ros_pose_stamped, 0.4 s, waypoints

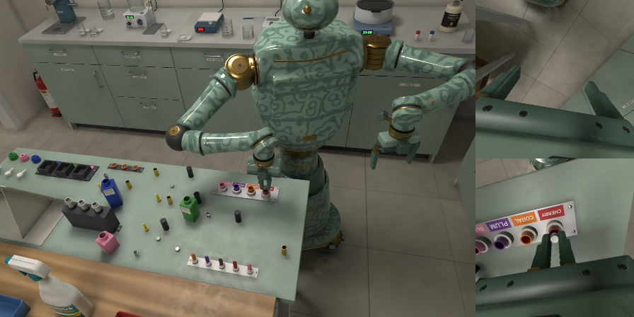R 349 -214 57, 0 -1 -100, 35 94 -1, 14. L 399 199 132, 0 0 -100, 0 100 0, 110. Base. Camera 1125 -323 952, -72 2 -69, 12 99 -9
right_pose: {position: {x: 0.3495, y: -0.2143, z: 0.0567}, orientation: {x: -0.180, y: -0.984, z: 0.004, w: 0.001}}
right_gripper: {position: 0.0137}
left_pose: {position: {x: 0.3990, y: 0.1985, z: 0.1324}, orientation: {x: 0.000, y: -1.000, z: 0.000, w: 0.000}}
left_gripper: {position: 0.1100}
base: {forward: 0.0000, left: 0.0000, turn_left: 0.000}

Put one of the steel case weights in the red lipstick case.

right_pose: {position: {x: 0.3501, y: -0.2137, z: 0.0468}, orientation: {x: -0.180, y: -0.984, z: 0.004, w: 0.000}}
right_gripper: {position: 0.0247}
left_pose: {position: {x: 0.3990, y: 0.1984, z: 0.1324}, orientation: {x: 0.000, y: -1.000, z: 0.000, w: 0.000}}
